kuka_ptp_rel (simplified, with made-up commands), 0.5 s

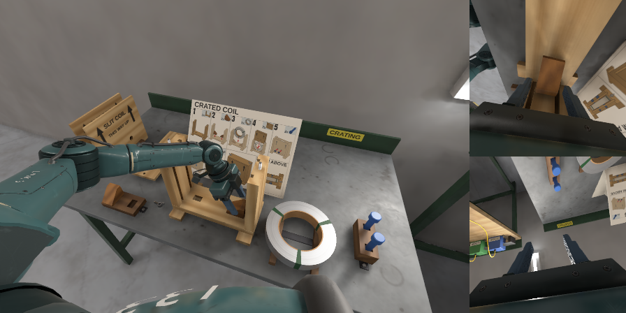R joints 62 86 -59 135 55 -65 56, 450 -327 386, 71 0 -70, 1 100 1, 60. L joints 59 38 -86 76 92 -56 -61, 494 151 92, -1 -41 -91, 100 -2 0, 62. Torso joints 486. Base. Head 19 43. Camera 107 27 679, 69 24 -69, 33 -94 0

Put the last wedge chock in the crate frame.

L: PTP_REL {A1 -2.08, A2 17.20, A3 -0.98, A4 26.59, A5 -14.14, A6 6.60, A7 32.49}
